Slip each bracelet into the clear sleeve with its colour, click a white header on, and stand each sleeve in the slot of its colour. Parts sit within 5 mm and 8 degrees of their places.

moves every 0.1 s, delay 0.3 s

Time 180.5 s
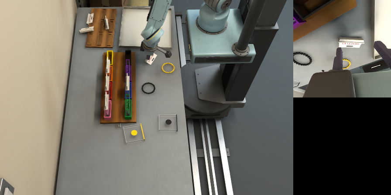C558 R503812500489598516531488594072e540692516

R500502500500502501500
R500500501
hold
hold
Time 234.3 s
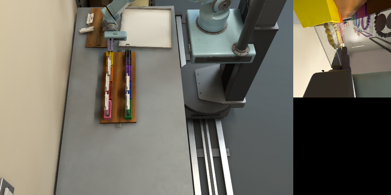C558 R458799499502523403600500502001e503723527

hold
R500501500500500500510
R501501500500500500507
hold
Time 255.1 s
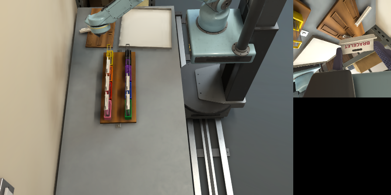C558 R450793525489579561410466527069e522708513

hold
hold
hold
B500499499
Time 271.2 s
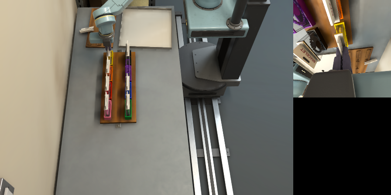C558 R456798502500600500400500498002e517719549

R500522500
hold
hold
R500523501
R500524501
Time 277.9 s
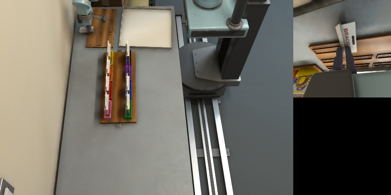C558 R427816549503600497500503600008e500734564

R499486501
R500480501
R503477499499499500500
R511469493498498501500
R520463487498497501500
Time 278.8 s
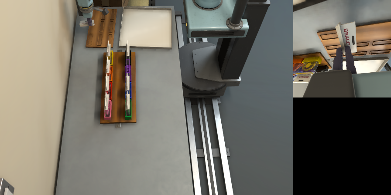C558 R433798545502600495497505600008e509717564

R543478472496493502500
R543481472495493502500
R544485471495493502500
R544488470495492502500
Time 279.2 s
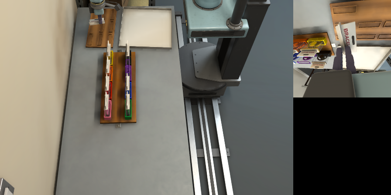C558 R450786534500599489486511598008e524702561

R546491469496492502500
R546494470496493503500
R546499470495493503500
R545503470495492503500
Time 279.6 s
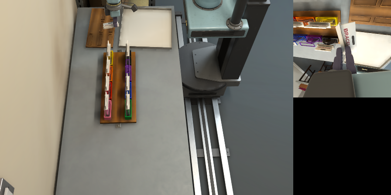C558 R469780521498598481474518595008e537691561

R544509470496492503500
R543515471496493503500
R541523473496494503500
R536530476496494503500
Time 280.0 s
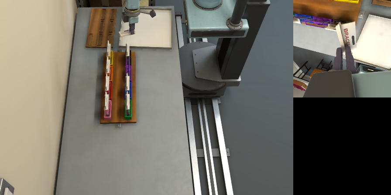C558 R489780507496597475463522590008e548686560

R531538479497495502500
R524544484498496502500
R516546490
R509543494499499501500
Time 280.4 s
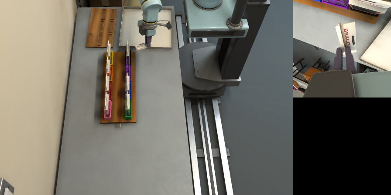C558 R506791496494595469453525585008e550689555

R504532497
R502521499
R501510500
R500503500
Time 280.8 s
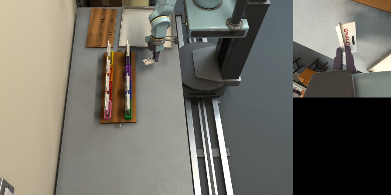C558 R512810491494594467450526583008e543697548

hold
R500500500
R500501500499499499500
R499506500497496496500
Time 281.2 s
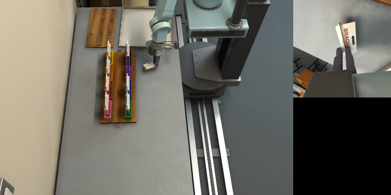C558 R512814491494594467450526583008e541699547

R498510500496494494500
R497510500496495495500
R499508499
R500505500
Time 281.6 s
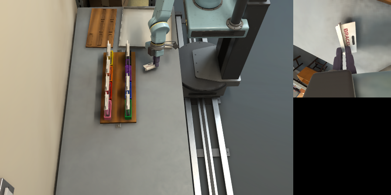C558 R512816491500593463448531579008e533701550

R500504500500500500511
hold
hold
hold
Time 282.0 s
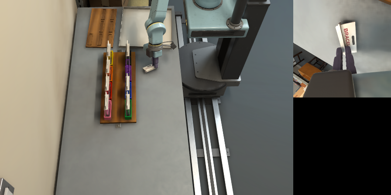C558 R512818491503592461447534578010e529703552

hold
hold
R500492504
R500483508501497501540
R501481509501481507540
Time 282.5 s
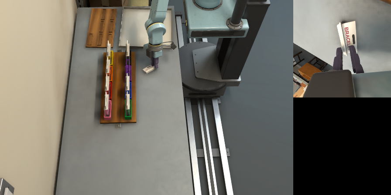C558 R512818491502592461447534577017e529703552

R501487507502465513540e506490507
R501494507502458516540e502495505
R502498507502456516531e498498505
R501502507502455515500e494501506
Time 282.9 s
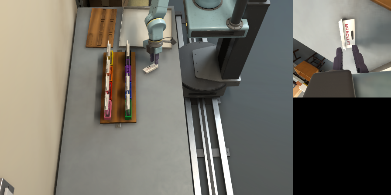C558 R512812494503593463430529566035e533698556

R501503506501455515500e492502505
R501505506501457513500
R501507507502460512500
R501509505501469509500
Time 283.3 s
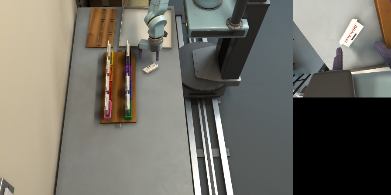C558 R513811497504595468400506507072e531698558

R501509503500480506500
R500506502500491503500
hold
R500500500500500500500
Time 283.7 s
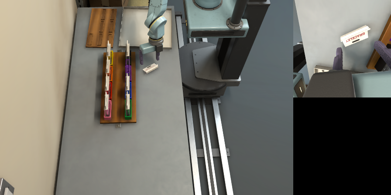C558 R513814499504596472411491455072e527700559

hold
R500501499
R499506497500498500500
R497511495501496500500
R498512496
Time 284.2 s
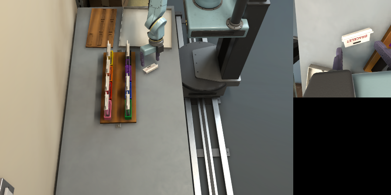C558 R513815499504596473413490451072e527700559

R501510497500499499500
R500505498
R498502498501499499500
R499501499502499497500
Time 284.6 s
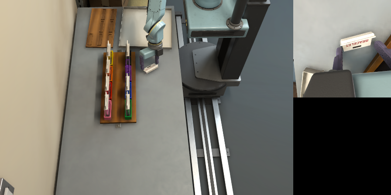C558 R513820498506596473415491447072e524704556

R500502499503498495500
R499501500504498495500
R500500500503499496500
hold
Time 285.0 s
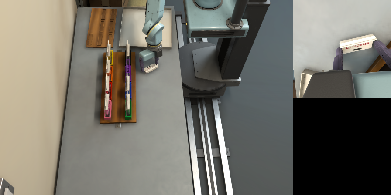C558 R512821497511597476416496446072e522707556

hold
hold
R500500500500500500460
R500500500500500500460
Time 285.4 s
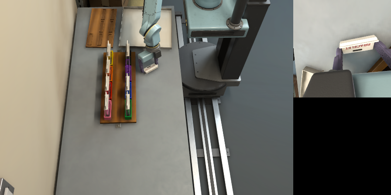C558 R512821497514597479417500445072e520708557

R500500500500500500460
R500500500500500500490
R500500500500500500490
R500500500500500500490
hold
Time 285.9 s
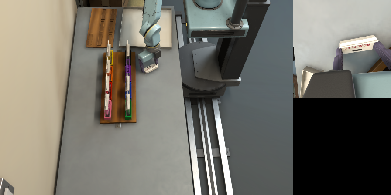C558 R512821497514597479417500445069e520708557

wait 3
R499491500501499500500
R498481501503497500500
R494472500509489503500
R489469499517480506500
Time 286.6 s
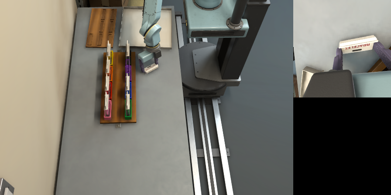C558 R512820497514597479417501444069e521707557

R485470498522477510500
R482473498523477513500
R482475498523477516500
R481478497522478518500
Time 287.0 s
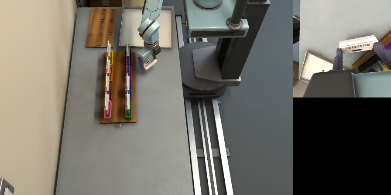C558 R508807497509600503432508427069e528704552

R480479496520480521500
R480480496518481523500
R481481495516482525500
R481482494513483527500
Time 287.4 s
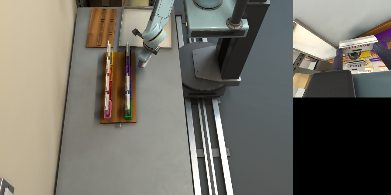C558 R499797496478592533454520414069e540705540

R481483494510483528500
R481484493507483529500
R481486492504484529500
R482488491501484529500
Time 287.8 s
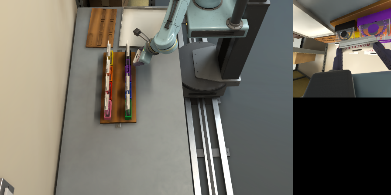C558 R491789494437568539468523408069e553706532

R483491490498483529500
R484495490495483529500
R486503491493484526500
R488510492492485523500
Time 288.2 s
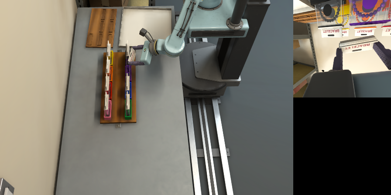C558 R483784490408533522482514403069e563708526

R492515495494489515500
R497516497497494507500
R499510500
hold
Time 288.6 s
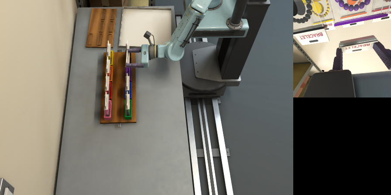C558 R478787487400503500500501400069e567719518

hold
R500500500
R500501500
R501504500499500501500
R501508500499499501500
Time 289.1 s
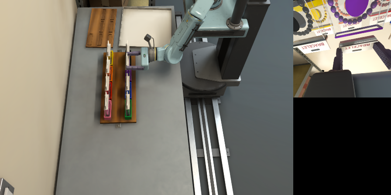C558 R478789487400501498502501400069e567722516

R501510499
R500511500
R500513500
R500513500
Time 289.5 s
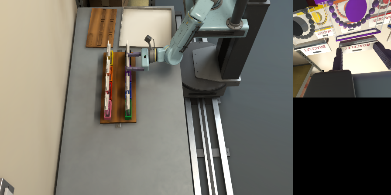C558 R478792487400500498502500400069e567725515

R500514500
R500519500
R500523500
R501523499
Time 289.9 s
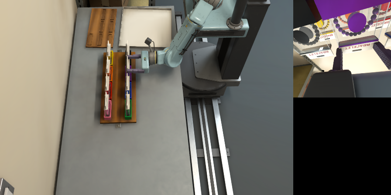C558 R478795487400498498502498400069e566728513

hold
R500524499
R498503498500500500500
hold
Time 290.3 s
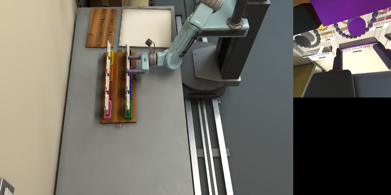C558 R478796487400495498502497400069e566731512

R498503499500500499500
hold
hold
R499502499
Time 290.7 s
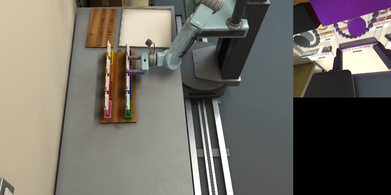C558 R478796487400494498502497400069e567731512

R499501499
R500501500
R500500500
R500498500501500498500
R501494500502499495500
R502494501502499495500
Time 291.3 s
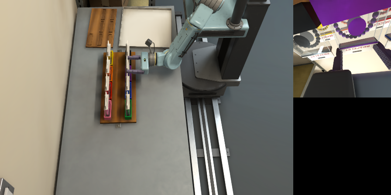C558 R478796487400495498502497400069e567730512

hold
hold
R500504499
R500506498
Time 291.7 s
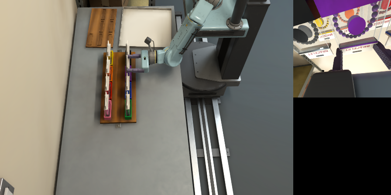C558 R478794487400500497503499400069e567726514

R500506498
R501504500500500500510
hold
hold
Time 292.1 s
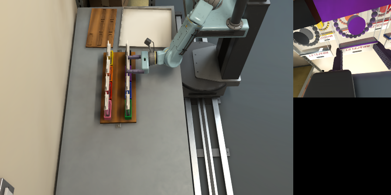C558 R478796487400500497503499400069e566728513

hold
R502502499
R504503499
R508503500
R512501500
R513490500
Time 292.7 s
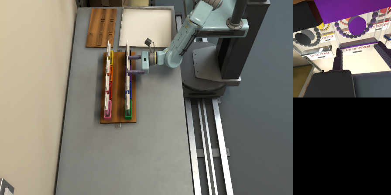C558 R478796487400500498502499400072e567728513

R512475500
R512461501
R512458501
R510466501
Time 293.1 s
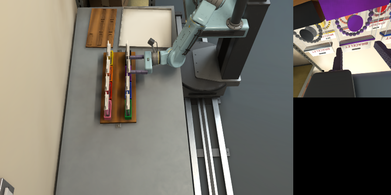C558 R483793487400500497503500400072e571723515

R506477500
R503489500
R501496500
hold
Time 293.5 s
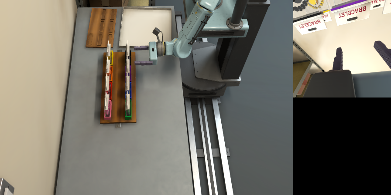C558 R488778487400500497503499400072e575711521

hold
hold
hold
hold
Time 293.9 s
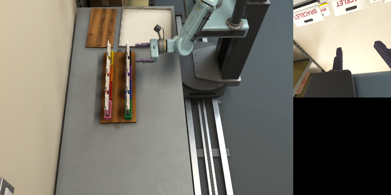C558 R488776487400500497503499400072e576710522

hold
hold
hold
hold
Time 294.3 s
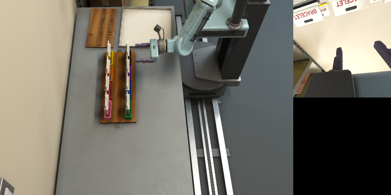C558 R488776487400500497503499400072e576710522

hold
hold
hold
hold
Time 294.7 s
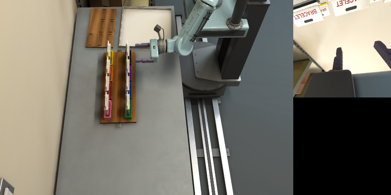C558 R488776487400500497503499400072e576710522

done
